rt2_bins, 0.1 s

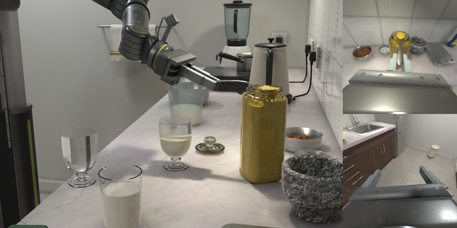R 616 -246 200, 81 44 -38, 51 -85 11, 110. L 359 832 206, 19 90 -39, 98 -21 0, 15. Camera 1315 961 382, -94 -22 -25, -22 97 -1

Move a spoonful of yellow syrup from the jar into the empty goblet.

0 128 128 128 128 128 128 0 128 128 129 131 128 128 255
